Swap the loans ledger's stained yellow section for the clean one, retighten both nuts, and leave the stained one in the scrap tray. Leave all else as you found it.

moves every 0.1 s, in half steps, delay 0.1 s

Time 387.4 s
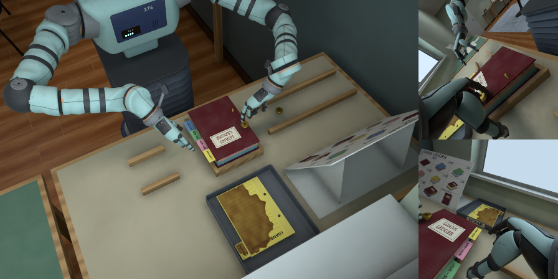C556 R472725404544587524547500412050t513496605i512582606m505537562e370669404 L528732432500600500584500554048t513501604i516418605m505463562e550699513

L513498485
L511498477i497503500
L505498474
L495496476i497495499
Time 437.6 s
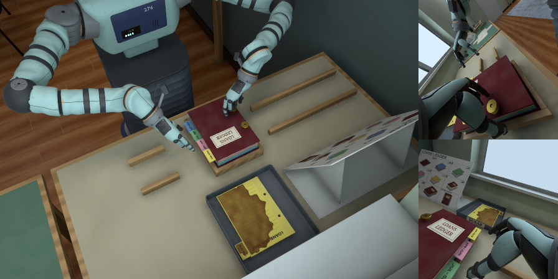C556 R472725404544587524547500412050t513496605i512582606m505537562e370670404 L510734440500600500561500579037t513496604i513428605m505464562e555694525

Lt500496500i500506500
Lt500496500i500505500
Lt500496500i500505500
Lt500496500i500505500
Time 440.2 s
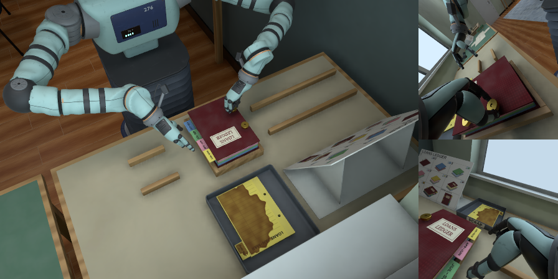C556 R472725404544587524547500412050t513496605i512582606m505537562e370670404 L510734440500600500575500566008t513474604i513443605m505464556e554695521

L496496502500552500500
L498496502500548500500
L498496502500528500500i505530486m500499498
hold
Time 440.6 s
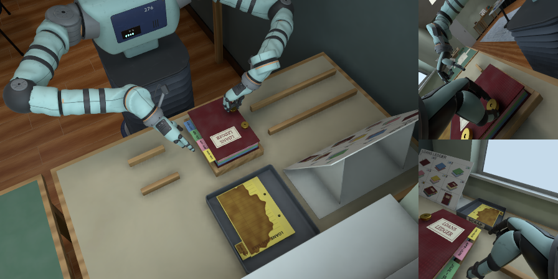C556 R473725404544587524547500412050t513496605i512582606m505537562e370670404 L510734440499600500594501534008t513474604i513443605m505463555e552696515

hold
L498498502500530498500
L498498502500558498500
L496496502500566500500
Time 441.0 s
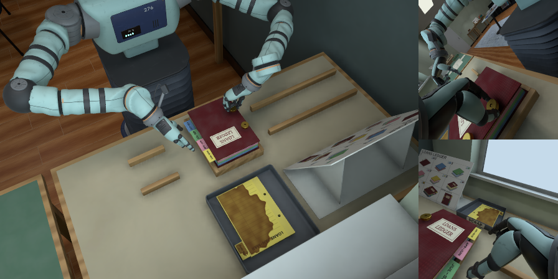C556 R472725404544587523547500412050t513496605i512582606m505537562e370669404 L510734440500600500598500518008t514474604i512443605m505463553e551696510

L496496502500564500500t502471486
L498496504500540500500
L498496504
hold
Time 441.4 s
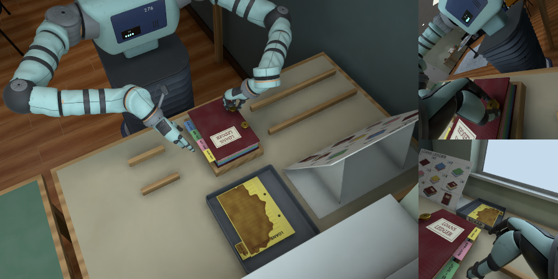C556 R472725404544587524547500412050t513496605i512582606m505537562e370669404 L510734440499600500598501482008t516474604i512443605m505463553e548695504

hold
L498496502500500500500
hold
Lt499471486
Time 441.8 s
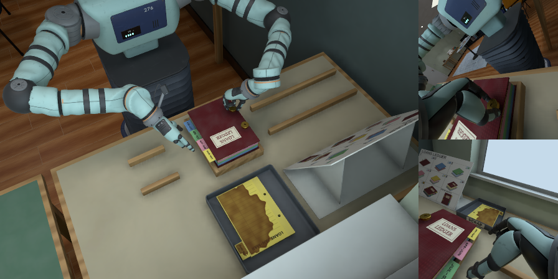C556 R472725404544587524547500412050t513496605i512582606m505537562e370669404 L510734440499600500598501481008t516474604i512443605m505463553e548695503

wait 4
Lt498471486i506531486
Lt498472487i505529487
Lt498486495i503515495
Lt501500500i499500500
Lt500501500i499499500
Lt500501500i500498500
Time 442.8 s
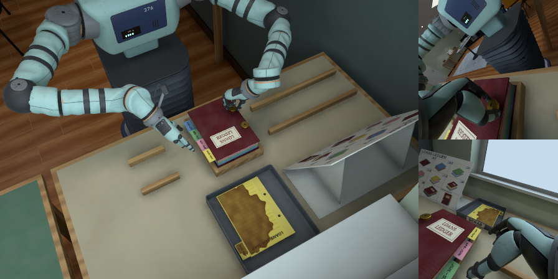C556 R472725404544587524547500412050t513496605i512582606m505537562e370669404 L510733440499600500598501481011t516476604i512442605m505463553e548695503

Lt500501500i500498500
Lt500502500i500497500
Lt499512500i500492500m500501504
Lt498516500i500487500m500501506
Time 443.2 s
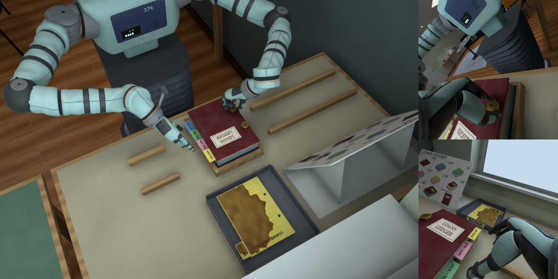C556 R472725404544587524547500412050t513496605i512582606m505537562e370670404 L510733440499600500598501481017t516480605i512437605m505463554e548695503

Lt498516500i501487500m500501506
Lt498510500i501493500m500500505
Lm500500504
hold
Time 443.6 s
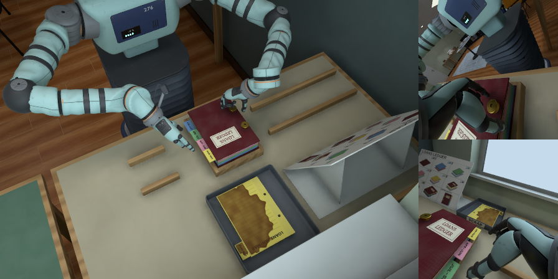C556 R472725404544587524547500412050t513496605i512582606m505537562e370670404 L510733440499600500598501481037t513495605i513426605m505464561e548695503

hold
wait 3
L498492502
L500484504500500498500
R496494504 L498472504500494500500
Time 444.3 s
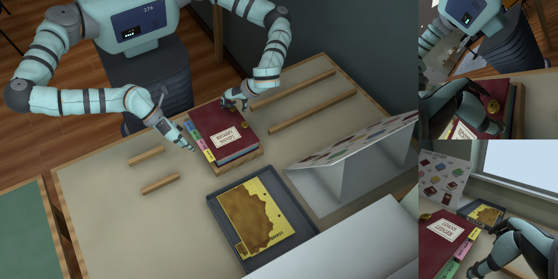C556 R472725404544587524547500412050t513496605i512582606m505537562e370670404 L510732440500600500598500482038t513496605i513426605m505464562e548694503

R494488504 L496458502500486504500
R490480507 L496450500499472510500
R488472509 L496452498497458516500
R486468509 L494454496497450518500
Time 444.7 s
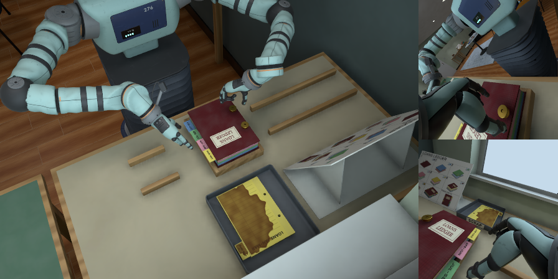C556 R471721405544587523547500412050t513496605i512582606m505537562e368667404 L509723440493600498600507503038t513496605i513426605m505464562e551691508

R485466511 L494454496497448518500
R484466509 L494456496495448518500
R484468509 L492458496495450518500
R486474507500502500500 L492466498497460516500
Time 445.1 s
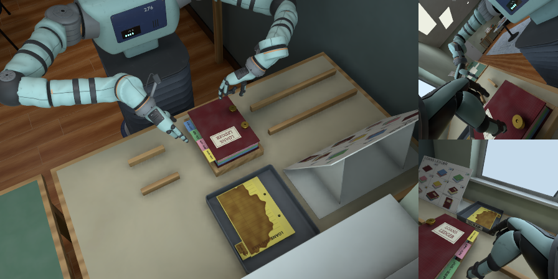C556 R468715406544587523547500412050t513496605i512582606m505537562e365662405 L508713438482598490589521541038t513496605i513426605m505464562e554689519

R492482506 L496478500499474512500
R496490504 L498488500498486506500
hold
hold
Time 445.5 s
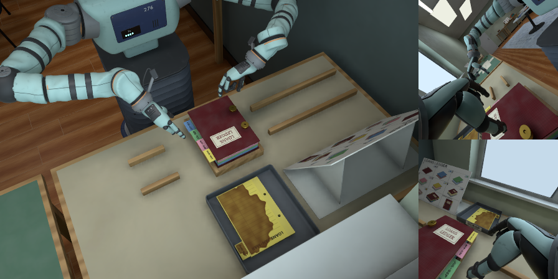C556 R467713407544587523546500411050t513496605i512582606m505537562e364661406 L507710438478597486581526552038t513496605i513426605m505464562e555689522

hold
hold
hold
hold
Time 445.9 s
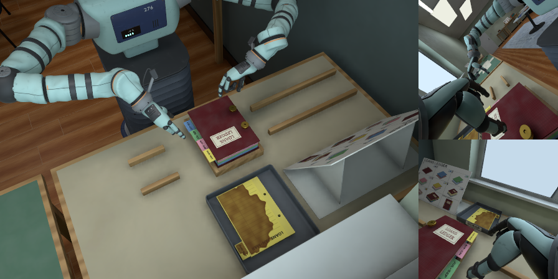C556 R467713407544587523546500411050t513496605i512582606m505537562e364661406 L507710438478596486582526552038t513496605i513426605m505464562e555689522

hold
hold
hold
hold
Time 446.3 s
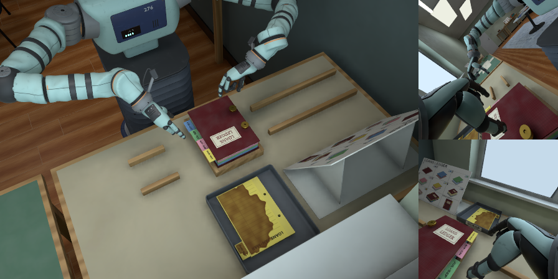C556 R467713407544587523546500411050t513496605i512582606m505537562e364661406 L507710438478596486582526552038t513496605i513426605m505464562e555689522

done
